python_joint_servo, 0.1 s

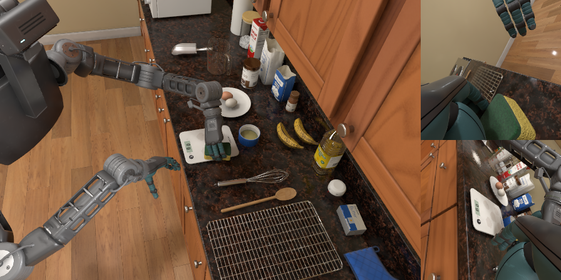R joints 67 34 -69 109 67 -57 -23, 524 18 125, 41 4 -91, 6 100 7, 96, tips 15 -12 123, 21 106 124, 4 106 125, -13 106 122. L joints 50 37 -33 87 74 -72 -55, 652 206 123, 36 1 -93, -24 97 -8, 46, tips 16 -12 125, 21 -73 126, 4 -73 126, -13 -69 122. Torso joints 447. Base. Camera 841 -549 1099, -18 62 -76, 94 34 5
right.servo_j([1.171, 0.602, -1.202, 1.911, 1.161, -0.997, -0.399])
right.gripper.move(0.096)
right.move_thumb(0.015, -0.012, 0.123)
right.move_index(0.021, 0.106, 0.124)
right.move_middle(0.004, 0.106, 0.125)
right.move_ring(-0.013, 0.106, 0.122)
left.servo_j([0.875, 0.643, -0.577, 1.512, 1.291, -1.264, -0.966])
left.gripper.move(0.046)
left.move_thumb(0.016, -0.012, 0.125)
left.move_index(0.021, -0.073, 0.126)
left.move_middle(0.004, -0.073, 0.126)
left.move_ring(-0.013, -0.069, 0.122)
torso.move(0.447)
base.move(0.000, 0.000, 0.000)

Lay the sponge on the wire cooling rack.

right.servo_j([1.171, 0.601, -1.203, 1.911, 1.161, -0.999, -0.398])
right.move_thumb(0.015, -0.013, 0.123)
right.move_middle(0.004, 0.107, 0.125)
right.move_ring(-0.012, 0.106, 0.122)
left.servo_j([0.873, 0.644, -0.576, 1.514, 1.291, -1.263, -0.965])
left.gripper.move(0.030)
left.move_thumb(0.015, -0.019, 0.125)
left.move_index(0.021, -0.069, 0.125)
left.move_middle(0.004, -0.071, 0.125)
left.move_ring(-0.013, -0.066, 0.122)
base.move(0.000, 0.000, -0.116)
